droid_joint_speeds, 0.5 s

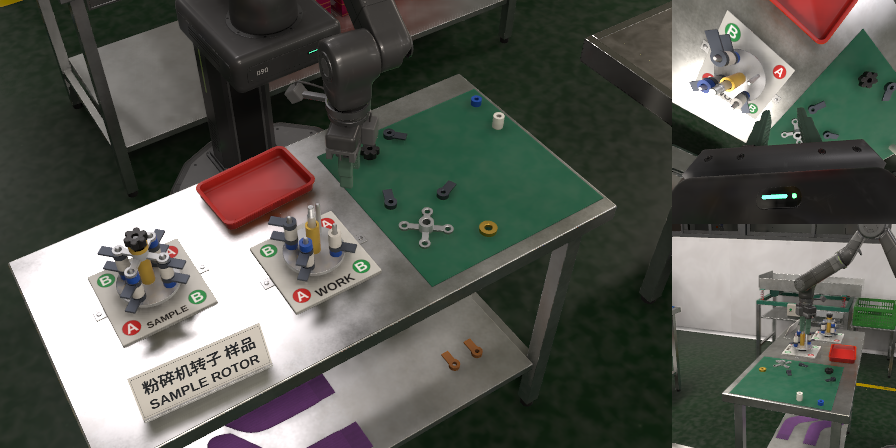R joints 7 47 77 0 56 -50, 600 -133 852, 0 0 -100, -68 73 0, 37. Torso joints 413. Base. Camera 1450 -664 1802, -59 35 -73, 54 84 -3

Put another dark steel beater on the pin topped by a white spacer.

[-0.38, -0.17, 0.65, -0.01, -0.49, 0.42, 0.66, 0.000, 0.000, 0.000, 0.000]
